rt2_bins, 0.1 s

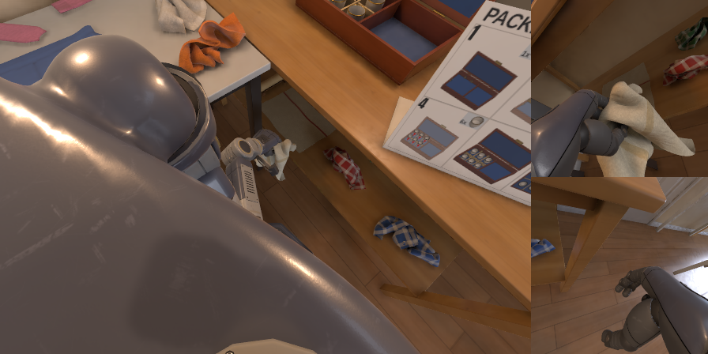R 252 -501 664, -10 14 -99, 59 -79 -17, 62, tips 15 8 124, 24 85 125, 6 85 125, -10 40 66, -21 39 60. L 359 283 577, 17 3 -99, -98 -11 -17, 0, tips 24 -54 116, 20 -72 125, 4 -47 126, -12 -52 122, -28 -102 103. Base. Head 44 68. Camera 72 38 1259, 27 26 -93, 69 -72 0

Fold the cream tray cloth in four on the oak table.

0 128 128 135 128 128 128 89 128 128 128 128 128 128 128 128 128 128 128 128 128 128 128 128 128 136 128 128 128 255 128 128 128 128 128 128 128 128 128 128 128 128 128 128 128 128 128 128 128 128
